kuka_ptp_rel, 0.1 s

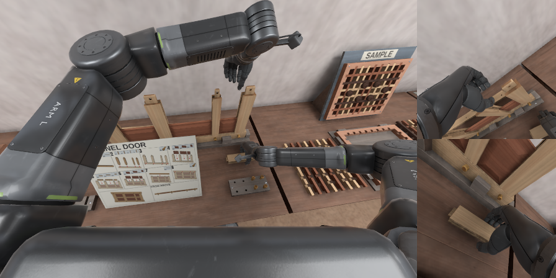R joints 64 51 -108 112 14 -53 88, 406 -190 22, 0 0 -100, 99 14 0, 55, tips 15 12 124, 21 82 125, 4 82 125, -12 83 122, -28 85 109. L joints 100 -3 -86 73 60 -90 79, 528 -112 372, 3 1 -100, -100 -7 -3, 26, tips 15 -26 125, 21 -67 125, 4 -67 126, -12 -68 121, -27 -70 109. Torso joints 389. Base. Head 0 55. Camera 64 -1 671, 57 0 -82, 0 -100 0

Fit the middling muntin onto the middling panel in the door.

R: PTP_REL {A1 -0.19, A2 0.12, A3 -0.01, A4 0.02, A5 -0.26, A6 0.07, A7 0.10}
R: GRIP(55.5)
L: GRIP(26.5)
